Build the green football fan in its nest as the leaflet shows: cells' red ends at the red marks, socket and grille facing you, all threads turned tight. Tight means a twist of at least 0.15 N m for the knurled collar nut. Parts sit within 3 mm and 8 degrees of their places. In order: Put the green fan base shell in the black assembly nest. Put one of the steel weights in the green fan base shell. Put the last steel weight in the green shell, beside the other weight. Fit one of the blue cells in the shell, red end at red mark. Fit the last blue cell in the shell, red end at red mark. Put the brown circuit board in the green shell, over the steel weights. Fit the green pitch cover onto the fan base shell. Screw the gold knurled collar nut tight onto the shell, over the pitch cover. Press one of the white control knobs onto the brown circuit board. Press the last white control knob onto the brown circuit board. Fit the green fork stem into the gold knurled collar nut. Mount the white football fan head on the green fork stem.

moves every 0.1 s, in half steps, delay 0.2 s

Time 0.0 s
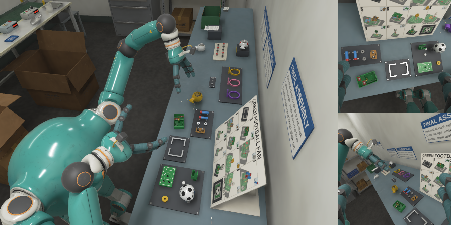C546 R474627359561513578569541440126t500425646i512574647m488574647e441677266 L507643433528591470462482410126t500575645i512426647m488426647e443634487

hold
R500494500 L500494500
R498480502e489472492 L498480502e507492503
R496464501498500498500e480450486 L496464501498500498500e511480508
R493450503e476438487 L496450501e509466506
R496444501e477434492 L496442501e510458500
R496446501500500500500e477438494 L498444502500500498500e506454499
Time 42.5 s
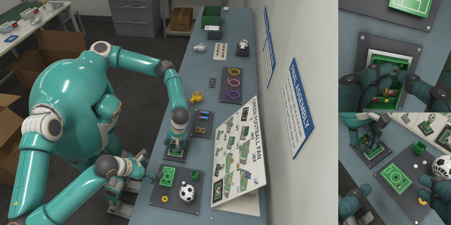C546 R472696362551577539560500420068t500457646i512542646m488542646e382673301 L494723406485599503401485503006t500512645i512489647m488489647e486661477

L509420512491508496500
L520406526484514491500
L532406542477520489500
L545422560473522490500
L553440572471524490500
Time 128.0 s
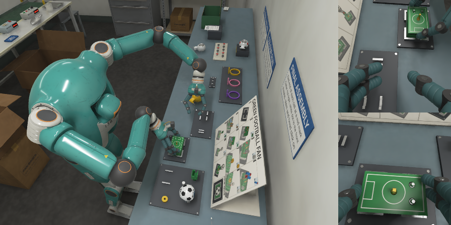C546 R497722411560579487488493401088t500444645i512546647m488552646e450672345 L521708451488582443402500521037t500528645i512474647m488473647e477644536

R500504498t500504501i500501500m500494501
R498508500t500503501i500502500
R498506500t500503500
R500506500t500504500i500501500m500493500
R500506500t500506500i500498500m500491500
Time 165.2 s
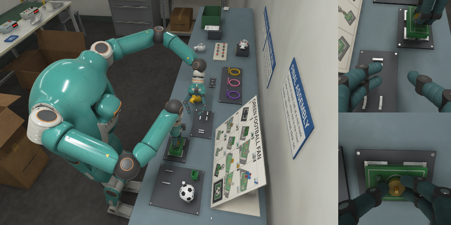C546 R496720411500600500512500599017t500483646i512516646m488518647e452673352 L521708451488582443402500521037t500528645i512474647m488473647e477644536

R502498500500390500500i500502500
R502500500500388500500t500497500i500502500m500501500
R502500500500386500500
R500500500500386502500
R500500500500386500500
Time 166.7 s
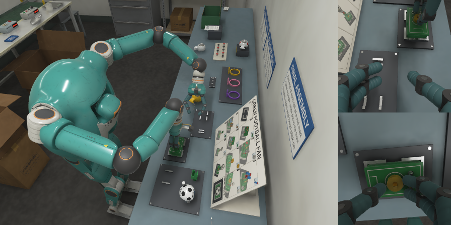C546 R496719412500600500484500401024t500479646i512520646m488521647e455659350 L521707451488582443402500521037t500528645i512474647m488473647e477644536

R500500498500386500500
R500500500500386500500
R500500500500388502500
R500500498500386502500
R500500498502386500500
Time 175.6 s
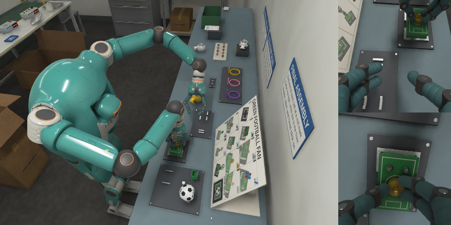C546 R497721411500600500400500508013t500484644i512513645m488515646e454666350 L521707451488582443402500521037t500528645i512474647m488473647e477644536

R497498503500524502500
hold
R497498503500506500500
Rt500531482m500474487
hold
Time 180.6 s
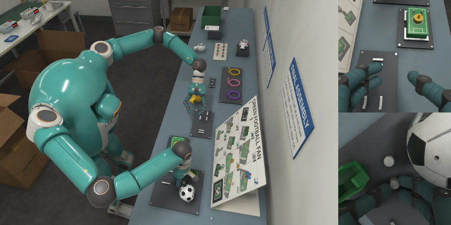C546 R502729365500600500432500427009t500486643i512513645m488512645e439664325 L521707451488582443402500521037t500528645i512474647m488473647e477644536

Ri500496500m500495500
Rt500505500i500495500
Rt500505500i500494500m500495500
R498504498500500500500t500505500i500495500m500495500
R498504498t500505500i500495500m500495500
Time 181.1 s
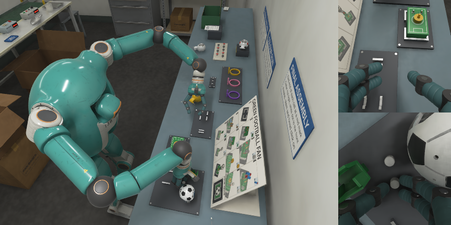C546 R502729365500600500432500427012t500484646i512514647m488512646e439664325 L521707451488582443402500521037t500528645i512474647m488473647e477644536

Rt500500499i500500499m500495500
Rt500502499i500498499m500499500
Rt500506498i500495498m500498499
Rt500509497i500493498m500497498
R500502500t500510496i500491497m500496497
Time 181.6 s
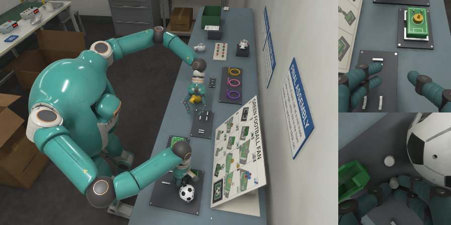C546 R502729365501600500432500427006t500486645i512512647m488506647e439664325 L521707451488582443402500521037t500528645i512474647m488473647e477644536

R500488500t500508497
R498472502500494500500m500498499
R498458509500472500500i500490496
R498454519500448500500
R497460530500430500500
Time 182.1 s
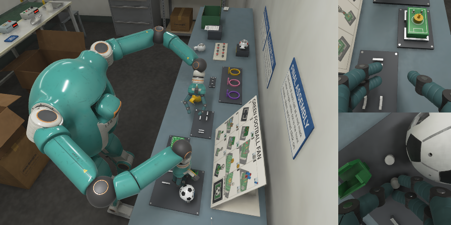C546 R502726365500600500433500426001t500490645i512513647m488503644e439663325 L521707451488582443402500521037t500528645i512474647m488473647e477644536

R496468538500420500500
R496474544500414502500
R496478546500416502500
R494484546500416500500
R494488546502414500500
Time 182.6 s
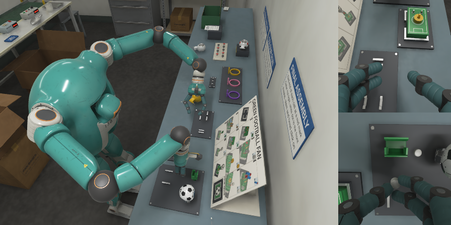C546 R501716373500600500492500400001t500489645i512513647m488502644e442657327 L521707451488582443402500521037t500528645i512474647m488473647e477644536

R494490546502414500500
R495494548500416500500
R495498548500416500500
R495498548500414500500
R495502548500414500500
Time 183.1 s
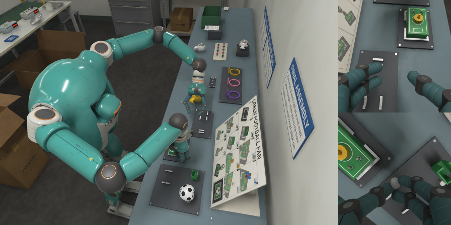C546 R499713386500600500566500425001t500489645i512513647m488502644e447655333 L521707451488582443402500521037t500528645i512474647m488473647e477644536

R496506546500418500500
R497512542500424500500
R495518534500434500500
R497520523500456500500t500506498i500489496
R499518513500480500500
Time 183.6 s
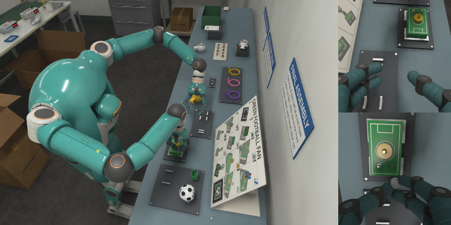C546 R498714399500600500600500492001t500489645i512513647m488502644e452654341 L521707451488582443402500521037t500528645i512474647m488473647e477644536

R499512506
hold
hold
hold
R502500498
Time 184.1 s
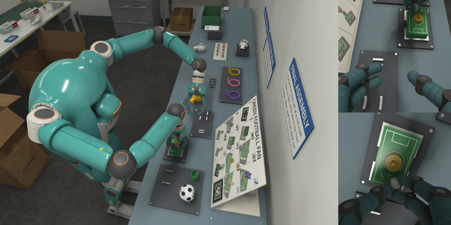C546 R498718403500600500599500513001t500489645i512512647m488502644e453656343 L521707451488582443402500521037t500528645i512474647m488473647e477644536

hold
R504502499502502502500
R502506500
R500508500500500500500
R500510500
R500510500
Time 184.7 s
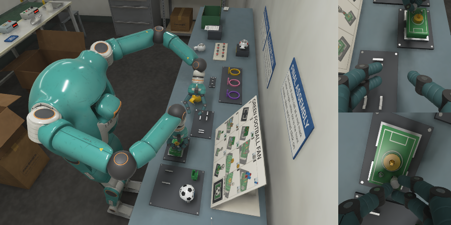C546 R498718402500600501599500512001t500489645i512512647m488502644e453656343 L521707451488582443402500521037t500528645i512474647m488473647e477644536

R500510500
R500508500
hold
hold
Rt500505498i500492497
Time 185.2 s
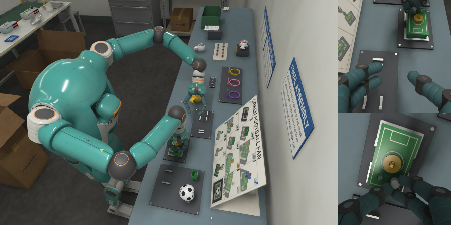C546 R498721402500600500599500512001t500489645i512512647m488502644e453658343 L521707451488582443402500521037t500528645i512474647m488473647e477644536

Rt500502499i500497499
Rt500499500i500501500m500501500
Rt500498500i500502500m500502500
Rt500497500i500503500m500504500
Rt500496500i500504500m500505500
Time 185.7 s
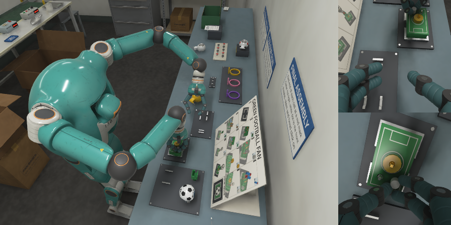C546 R498721402500600500599500512003t500488646i512514647m488502644e453658343 L521707451488582443402500521037t500528645i512474647m488473647e477644536

Rt500494500i500505500m500510502
Rt500496500i500502499m500510502
Rt500498500m500509502
hold
R500498500i500499500m500503501
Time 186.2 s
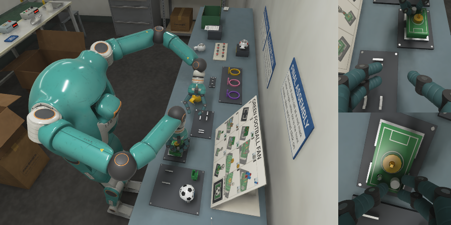C546 R498721402500600500599500512016t500482646i512518647m488513645e453658343 L521707451488582443402500521037t500528645i512474647m488473647e477644536

R500486500
R504476501
R518478508
R532490513
R525504511
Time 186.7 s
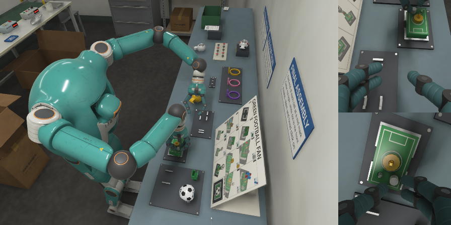C546 R499717403500600500599500512018t500482646i512517646m488516646e453656343 L521707451488582443402500521037t500528645i512474647m488473647e477644536

R512512506
R502516502
R500516500
hold
R500516498
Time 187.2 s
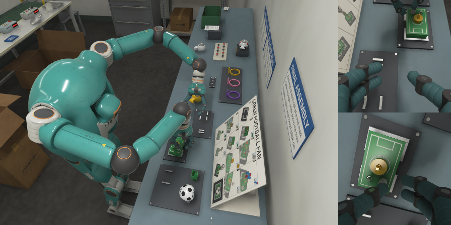C546 R503718405500600500599500512017t500482645i512517646m488516646e455656348 L521707451488582443402500521037t500528645i512474647m488473647e477644536

hold
R500514500
R500510500
R502496500t500498502
R501474496500502498500
R503446477500508498500
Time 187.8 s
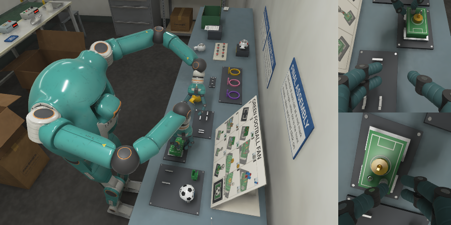C546 R503718405499600500599501512017t500483645i512517646m488516646e455656348 L521708451488582443402500521037t500528645i512474647m488473647e477644536

R506428454500512500500t500501500
R512440426500516500500t500501499
R514464409500516500500
R515488398500516500500
R517504396500512500500
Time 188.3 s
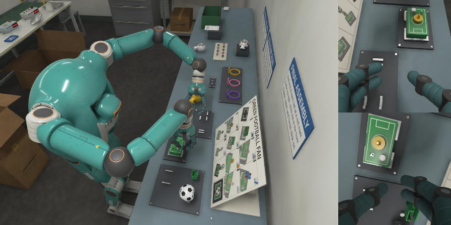C546 R505705392500600500600500502018t500482646i512517646m488516646e453649341 L521707451488582443402500521037t500528645i512474647m488473647e477644536

R515524398500508500500
R514538402
R513560415
R511572434500500500500
R505566460
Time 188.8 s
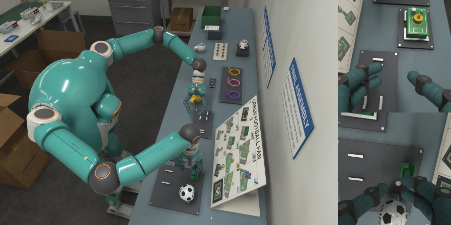C546 R509710365500600500600500494018t500482645i512517646m488516646e445649329 L521707451488582443402500521037t500528645i512474647m488473647e477644536

R502550481
R501526496
R500510500
hold
hold
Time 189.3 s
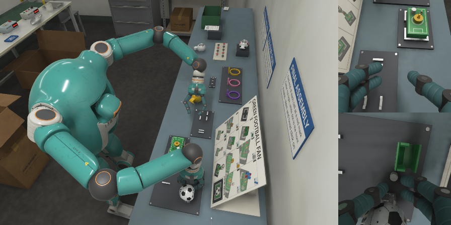C546 R510723357500600500600500494018t500482645i512517646m488516646e442656327 L521707451488582443402500521037t500528645i512474647m488473647e477644536

R498512500i500501500m500501500
R498522500
R498526500
R500522500
R500518500
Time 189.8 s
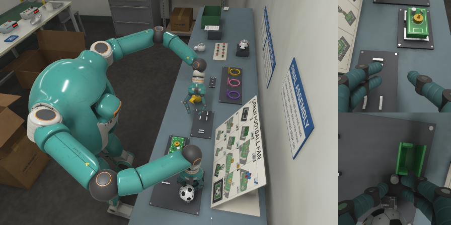C546 R510726357500600500600500494018t500482645i512517647m488517646e442657327 L521707451488582443402500521037t500528645i512474647m488473647e477644536

R498514500
hold
hold
R500504500t500499500
hold
Rt500504500i500496500m500496500
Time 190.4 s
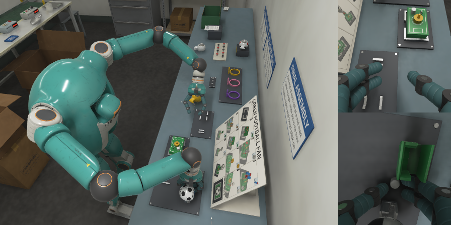C546 R510729357500600500600500494018t500482645i512518646m488517646e442659328 L521707451488582443402500521037t500528645i512474647m488473647e477644536

hold
Ri500496500m500496500
Rt500504500i500496500m500496500
Rt500504500i500496500m500496500
Rt500504500i500496500m500496500
Rt500499500i500501500m500496500
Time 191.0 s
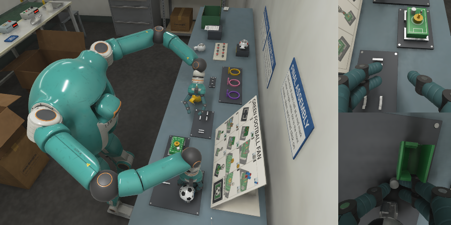C546 R510729357500600500600500494010t500486645i512513646m488513646e442659328 L521707451488582443402500521037t500528645i512474647m488473647e477644536

Rt500499500i500501500m500496500
Rm500496500
Rm500495500
Rt500502499i500498499m500499499
Rt500506498i500496499m500499499
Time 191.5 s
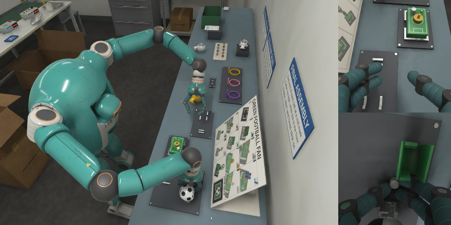C546 R510729357500600500600500494007t500486645i512513646m488507646e442659328 L521707451488582443402500521037t500528645i512474647m488473647e477644536

Rt500509497i500493498m500497498
Rt500508497
R498500500i500493498
R498484500m500498499
R499462504498502500500i500491497
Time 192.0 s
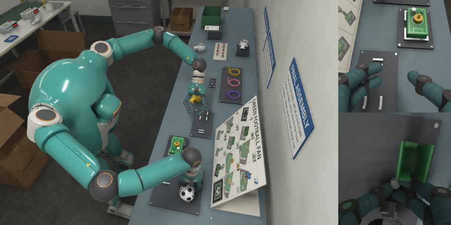C546 R510729357500600500600500494002t500489644i512513646m488503645e442659328 L521707451488582443402500521037t500528645i512474647m488473647e477644536

R496434517498520500500t500505498
R487418534500540500500
R478420556500558500500
R470434575500570502500
R465452588500578502500
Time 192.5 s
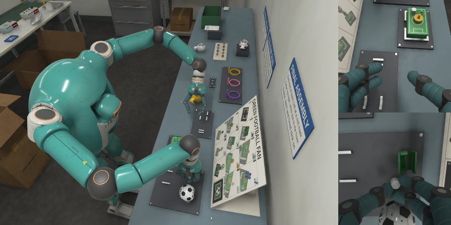C546 R508714363500600500597499474001t500490644i512513647m488502644e442653326 L521707451488582443402500521037t500528645i512474647m488473647e477644536

R462470595500582500500
R461486599498584500500
R461500599500584500500e528516541
R463520597500584500500e526528543
R465538588500576500500
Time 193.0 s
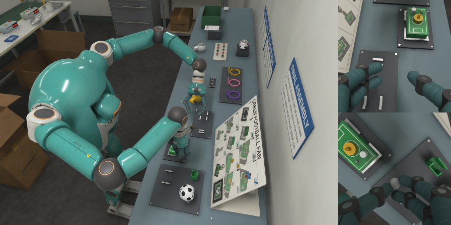C546 R498705387500600499554499416001t500489644i512513647m488502644e447649332 L521707451488582443402500521037t500528645i512474647m488473647e477644536

R474546564500554500500
R484548539500534500500
R492540518500516500500
R497526507
R500512500
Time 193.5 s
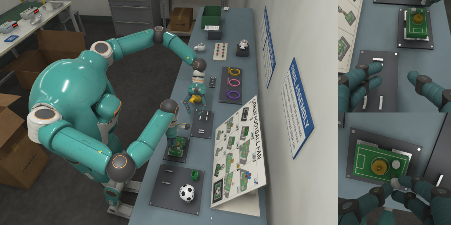C546 R491715405500600499506499400001t500489644i512513647m488502644e452657342 L521707451488582443402500521037t500528645i512474647m488473647e477644536

hold
hold
hold
R502500500502500502500
hold
R502502502
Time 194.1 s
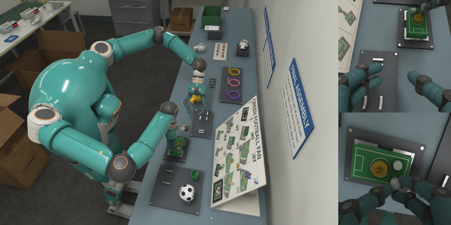C546 R491717405500600499505499400001t500489644i512513647m488502644e452659342 L521707451488582443402500521037t500528645i512474647m488473647e477644536

R502506502t500504499i500490496
R500508500
R500510500
R500510500
R500512500t500506498m500499500
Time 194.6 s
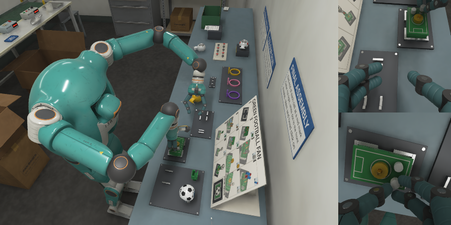C546 R491718406499600500505500400001t500489645i512513646m488502644e452660342 L521707451488582443402500521037t500528645i512474647m488473647e477644536

R500510500
hold
hold
hold
Rt500503499i500495499
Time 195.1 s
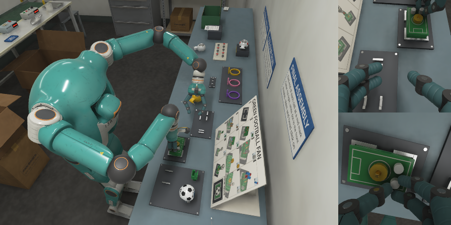C546 R491721406499600500505500400001t500489645i512512646m488501644e452661342 L521707451488582443402500521037t500528645i512474647m488473647e477644536

Rt500500499i500499500
Rt500498500i500501500m500502500
Rt500497500i500503499m500503500
Rt500496500i500504499m500505500
Rt500495500i500505500m500511501
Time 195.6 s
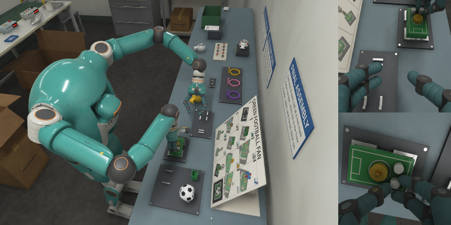C546 R491721406499600500505500400004t500487645i512514647m488502644e452661342 L521707451488582443402500521037t500528645i512474647m488473647e477644536

Rt500497500i500503500m500511502
Rt500498500i500500501m500510502
R500492500
R500480500m500504501
R504476489
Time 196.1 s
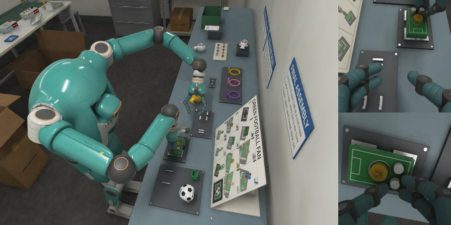C546 R491721406499600500505500400016t500482645i512518647m488514646e452661342 L521707451488582443402500521037t500528645i512474647m488473647e477644536

R510484471
R511496469
R506508482
R501514496
R500516500
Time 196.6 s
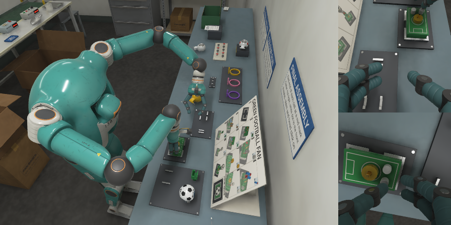C546 R493717401499600500505500400017t500482645i512517647m488517646e451659340 L521707451488582443402500521037t500528645i512474647m488473647e477644536

R500516500t500499501
R500516498
Rt500497502
Rt500496502
Rt500495503
R500504498
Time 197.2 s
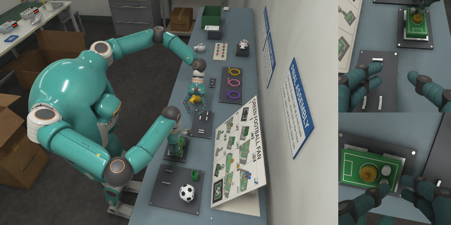C546 R493718401500600501506501400015t500485644i512517647m488517646e450659339 L521707451488582443402500521037t500528645i512474647m488473647e477644536

R499488496t500494503
R508474488499486494500
R518464473503460485500t500498501
R530468452506436480500t500502499
R540478433509422477500
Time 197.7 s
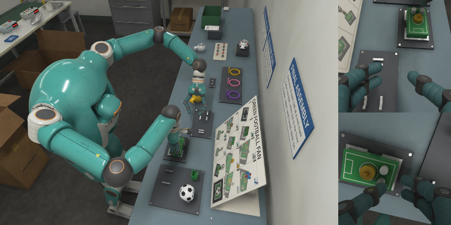C546 R494715399503600501514501401020t500479647i512517647m488517646e450658338 L522707451488582443402500521037t500528645i512474647m488473647e477644536

R548486423515418478500
R550492423518420479500
R547498428520424481500
R544502432523430482500
R541506437523434484500
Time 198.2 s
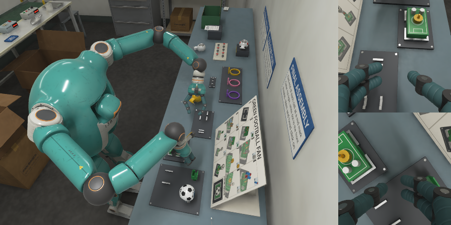C546 R506710381516597520575502434018t500481646i512517647m488517646e440655323 L521707451488582443402500521037t500528645i512474647m488473647e477644536

R533512449520450489500
R521516468515466493500
R511512485507482496500
hold
hold
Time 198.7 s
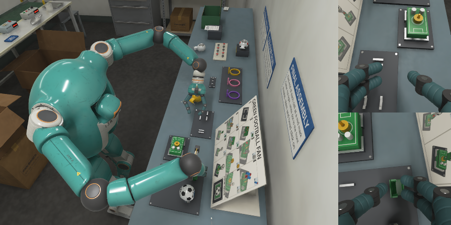C546 R514712368510589543597501474018t500481646i512517647m488517646e436660321 L521707451488582443402500521037t500528645i512474647m488473647e477644536

hold
R500510500t500498500i500503500m500503501
R500518500498498500500t500490500i500511500m500511501
R500528500t500489500i500512500m500512500
R500530500498498498500
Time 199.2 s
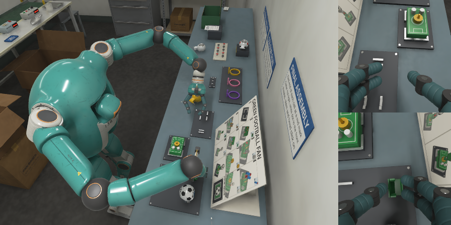C546 R514714368510590543597501476020t500480646i512518647m488518647e437661322 L521707451488582443402500521037t500528645i512474647m488473647e477644536

R500528500498498498500
R500520500
R500514500
R500510500
R500506500
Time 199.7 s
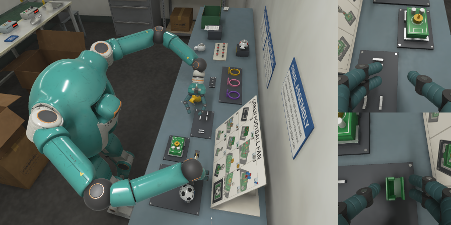C546 R514720368510590542597500477041t500470646i512529647m488529647e437664323 L521707451488582443402500521037t500528645i512474647m488473647e477644536

hold
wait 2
Rt500506500i500494500m500495500
hold
Rt500506500i500494500m500495500
Rt500506500i500494500m500495500
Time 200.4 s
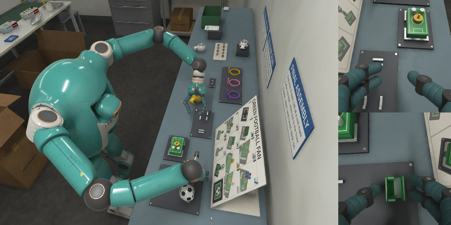C546 R514721368510590542597500477037t500473646i512527647m488527647e437664323 L521707451488582443402500521037t500528645i512474647m488473647e477644536

Rt500506500i500494500m500495500
Rt500506500i500494500m500495500
Rt500506500i500494500m500495500
Rt500502499i500498499m500499500
Rt500506498i500494498m500496499
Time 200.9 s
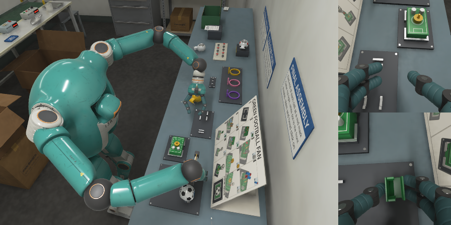C546 R514721368510590542597500477023t500480646i512520648m488521647e437664323 L521707451488582443402500521037t500528645i512474647m488473647e477644536

Rt500511495i500491496m500493497
Rt500515494i500488495m500490496
Ri500489496
R500492500i500488496
R500476500
R496456511
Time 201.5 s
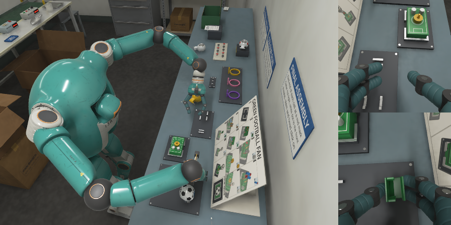C546 R514721368510590542597500477020t500482645i512519647m488520646e437664323 L521707451488582443402500521037t500528645i512474647m488473647e477644536

R488438529
R477436552
R469448571
R465464582
R463472589
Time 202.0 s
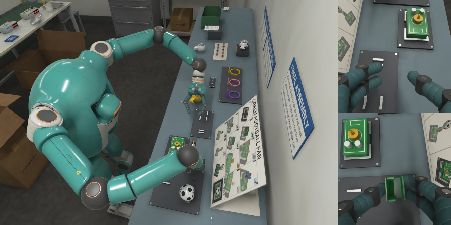C546 R511707376510590542597500477020t500482645i512519647m488520646e437659322 L521707451488582443402500521037t500528645i512474647m488473647e477644536

R461484591
R462494593
R463502589
R468512577
R476520557
